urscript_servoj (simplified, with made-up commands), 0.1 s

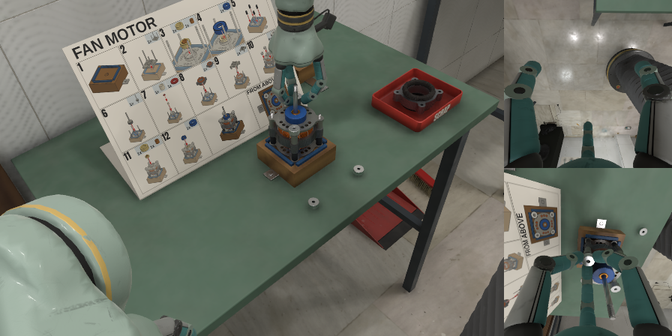R joints 104 41 -108 75 -109 101 54, 586 -314 126, 0 0 -100, -58 81 0, 14, tips 0 -16 145, 14 8 146, -12 5 145. L joints 115 43 -104 85 -111 116 -89, 539 290 231, 0 0 -100, 0 -100 0, 142, tips 0 82 147, 71 -41 147, -71 -41 147. Torso joints 340. Base. Camera 377 362 676, 29 -63 -72, -93 -35 -7
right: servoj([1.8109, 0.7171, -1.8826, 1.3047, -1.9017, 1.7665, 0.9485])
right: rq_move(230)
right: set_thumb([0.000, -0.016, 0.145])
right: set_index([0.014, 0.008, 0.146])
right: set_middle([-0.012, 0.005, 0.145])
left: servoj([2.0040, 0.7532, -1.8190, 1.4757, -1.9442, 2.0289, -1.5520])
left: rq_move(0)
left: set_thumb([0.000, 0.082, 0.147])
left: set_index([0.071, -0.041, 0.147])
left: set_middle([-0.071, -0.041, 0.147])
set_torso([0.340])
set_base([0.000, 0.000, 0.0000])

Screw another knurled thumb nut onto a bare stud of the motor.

right: servoj([1.7824, 0.7279, -1.8238, 1.3110, -1.9571, 1.8082, 1.6185])
right: rq_move(255)
right: set_thumb([0.000, -0.011, 0.142])
right: set_index([0.003, 0.002, 0.140])
right: set_middle([-0.003, 0.001, 0.140])
left: servoj([2.0046, 0.7539, -1.8188, 1.4775, -1.9443, 2.0290, -1.5509])
set_base([0.000, 0.000, 0.0002])
